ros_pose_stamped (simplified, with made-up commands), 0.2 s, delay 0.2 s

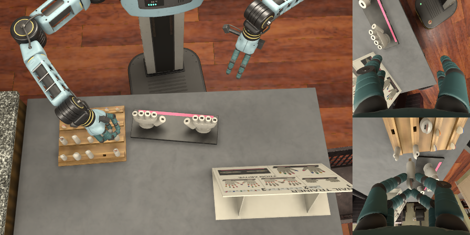R 526 -252 173, 7 45 -89, -99 17 1, 11, tips 19 -14 130, 19 14 130, -19 5 128, -19 -5 128. L 379 219 284, 8 -11 -99, -81 57 -13, 112, tips 19 66 131, 19 -66 131, -19 -66 131, -19 66 131. Base. Camera 994 -103 1445, -35 6 -93, 16 99 0
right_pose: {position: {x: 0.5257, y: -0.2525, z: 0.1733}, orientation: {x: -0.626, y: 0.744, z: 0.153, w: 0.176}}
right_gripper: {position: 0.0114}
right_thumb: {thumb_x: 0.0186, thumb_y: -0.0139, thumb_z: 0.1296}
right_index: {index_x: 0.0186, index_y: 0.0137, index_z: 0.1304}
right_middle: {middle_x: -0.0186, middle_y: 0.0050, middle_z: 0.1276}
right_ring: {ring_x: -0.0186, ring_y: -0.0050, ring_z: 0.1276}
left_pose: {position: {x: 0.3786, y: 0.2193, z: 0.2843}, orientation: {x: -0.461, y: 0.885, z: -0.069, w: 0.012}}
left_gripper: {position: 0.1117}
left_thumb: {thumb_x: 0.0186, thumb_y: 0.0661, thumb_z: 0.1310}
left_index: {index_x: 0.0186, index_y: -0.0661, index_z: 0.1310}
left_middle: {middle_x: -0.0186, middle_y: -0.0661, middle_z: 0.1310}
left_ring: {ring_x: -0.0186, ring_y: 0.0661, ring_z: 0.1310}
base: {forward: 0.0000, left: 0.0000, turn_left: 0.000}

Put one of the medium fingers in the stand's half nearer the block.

right_pose: {position: {x: 0.4948, y: -0.1356, z: 0.2067}, orientation: {x: -0.519, y: 0.832, z: 0.101, w: 0.169}}
right_gripper: {position: 0.0000}
right_thumb: {thumb_x: 0.0186, thumb_y: 0.0053, thumb_z: 0.1205}
right_index: {index_x: 0.0186, index_y: -0.0164, index_z: 0.1124}
right_middle: {middle_x: -0.0186, middle_y: -0.0160, middle_z: 0.1136}
right_ring: {ring_x: -0.0186, ring_y: 0.0160, ring_z: 0.1136}
left_pose: {position: {x: 0.3730, y: 0.2126, z: 0.2841}, orientation: {x: -0.300, y: 0.950, z: -0.076, w: 0.024}}
base: {forward: -0.0001, left: -0.0002, turn_left: 0.000}
